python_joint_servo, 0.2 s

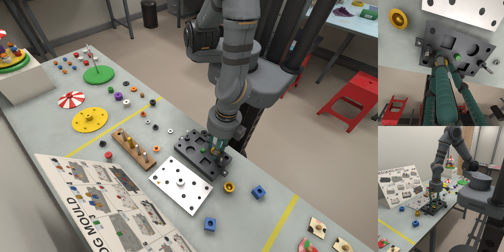R joints 44 -100 34 131 -5 17 -7, 333 128 50, 0 0 -100, 86 -51 0, 42. Torso joints 768. Base. Camera 694 293 657, -48 -41 -78, -67 74 3
arm.servo_j([0.760, -1.741, 0.601, 2.281, -0.081, 0.300, -0.127])
arm.gripper.move(0.042)
torso.move(0.768)
base.move(0.000, 0.000, 0.000)

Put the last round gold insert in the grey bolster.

arm.servo_j([0.734, -1.717, 0.504, 2.290, -0.106, 0.402, -0.153])
